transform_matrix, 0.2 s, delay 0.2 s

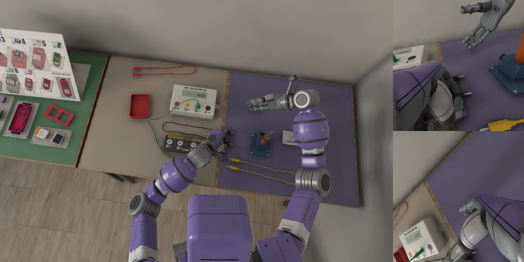R 662 -302 92, 17 95 -27, 36 -32 -88, 96, tips 15 -12 123, 21 106 124, 4 106 125, -13 107 122. L 540 -178 -4, -13 -44 -89, -94 33 -3, 0, tips 18 -35 105, 19 -57 107, 7 -43 72, -10 -40 64. Base. Camera 259 19 1068, 32 -8 -94, -21 -98 1
right matrix: 0.916 0.365 0.168 0.662 -0.047 -0.318 0.947 -0.302 0.399 -0.875 -0.274 0.092; gripper: 0.096; thumb: 0.015 -0.012 0.123; index: 0.021 0.106 0.124; middle: 0.004 0.106 0.125; ring: -0.013 0.107 0.122
left matrix: -0.309 -0.942 -0.128 0.540 -0.833 0.333 -0.441 -0.178 0.459 -0.030 -0.888 -0.004; gripper: 0.000; thumb: 0.018 -0.035 0.105; index: 0.019 -0.057 0.107; middle: 0.007 -0.043 0.072; ring: -0.010 -0.040 0.064
base: 0.000 0.000 0.000

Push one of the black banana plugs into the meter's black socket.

right matrix: 0.916 0.365 0.168 0.662 -0.047 -0.318 0.947 -0.303 0.399 -0.875 -0.274 0.092
left matrix: -0.296 -0.943 -0.155 0.537 -0.838 0.334 -0.432 -0.177 0.459 0.002 -0.889 0.005; gripper: 0.001; thumb: 0.018 -0.039 0.104; index: 0.020 -0.049 0.104; middle: 0.007 -0.043 0.067; ring: -0.010 -0.041 0.059
